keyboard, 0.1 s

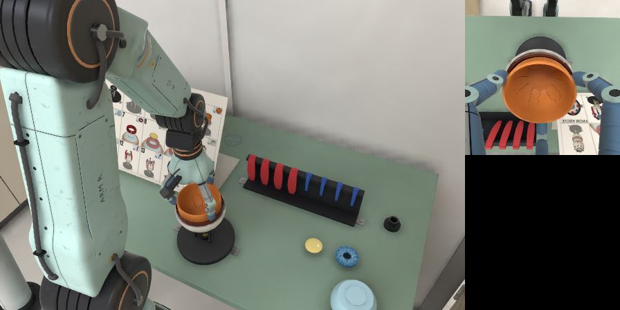R -119 681 567, 0 100 1, -55 -1 84, 96, tips 0 -60 147, 46 26 147, -48 26 147. Base. Camera 1646, -4 70 72, 100 6 0

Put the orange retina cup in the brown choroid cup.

> f2 x15 index 2 1 0 middle -1 1 1
